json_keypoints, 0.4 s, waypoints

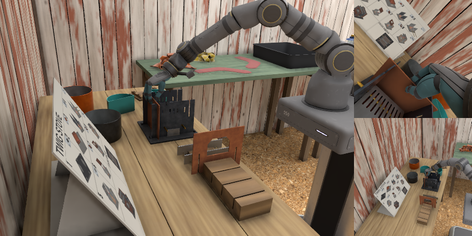R 596 -263 122, 18 2 -98, 98 5 18, 0, tips 14 35 104, 18 45 105, 5 44 105. Base. Camera 880 679 497, -34 -85 -41, -93 36 3
{"arm": {"points": [573.7, -266.3, 240.2, 585.8, -263.8, 120.4, 605.4, -262.9, 124.1], "thumb": [13.9, 34.8, 103.7], "index": [18.1, 44.6, 104.9], "middle": [4.7, 44.2, 104.9]}, "base": [0.0, 0.0, 0.000]}

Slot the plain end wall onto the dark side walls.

{"arm": {"points": [573.4, -266.7, 240.5, 584.3, -263.9, 120.6, 606.3, -262.7, 124.7], "thumb": [13.4, 31.2, 103.2], "index": [17.5, 47.2, 104.4], "middle": [6.1, 47.6, 104.4]}, "base": [0.3, -0.7, 0.000]}
